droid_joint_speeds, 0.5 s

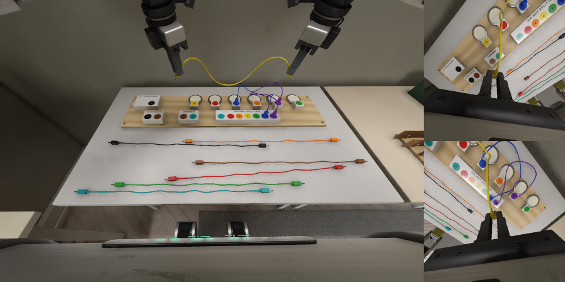R joints 105 46 -95 83 98 -89 -19, 532 -252 242, 12 6 -99, 82 -57 7, 12. L joints 108 24 -101 78 103 -84 -3, 533 96 242, 12 -6 -99, -82 -57 -6, 12. Torso joints 383. Base. Head -1 55. Camera 112 -1 465, 57 -1 -82, -1 -100 0

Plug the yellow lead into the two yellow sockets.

[-0.33, 0.01, 0.17, 0.16, -0.31, 1.02, 0.68, 1.00, -0.25, 0.25, 0.07, 0.22, -0.55, 0.98, 0.62, 1.00, 0.000, 0.000, 0.000, 0.000, 0.00, 0.00]
